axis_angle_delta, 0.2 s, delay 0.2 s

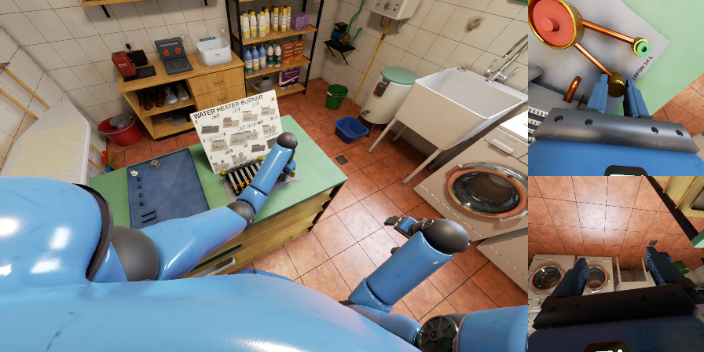R 389 -410 996, 37 -23 -90, 53 85 1, 94. L 586 40 912, -1 0 -100, -48 -87 1, 29. Base. Camera 100 16 1607, 55 13 -82, 23 -97 0

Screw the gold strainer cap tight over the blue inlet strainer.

right position: 0.0 0.0 0.0
left position: 0.0 0.1 0.1; rotation: 0.01 -0.04 -1.00 12.0; gripper: 0.0
base: 0.0 0.0 0.0
